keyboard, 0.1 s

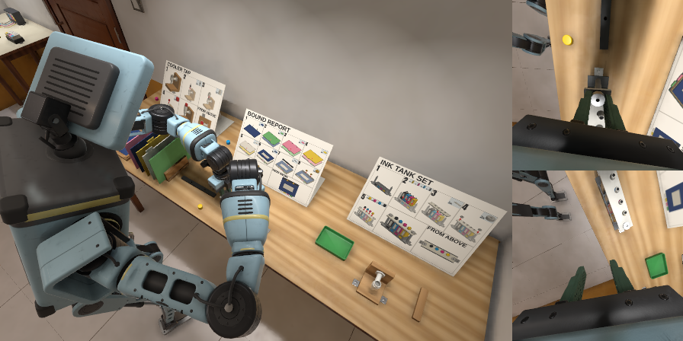R -34 746 432, 0 100 0, 73 0 68, 44. L -131 931 645, 1 100 -2, 70 1 71, 23. Base. Camera 1037, 0 77 63, 100 1 0

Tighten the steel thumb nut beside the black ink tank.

L> e12 x5
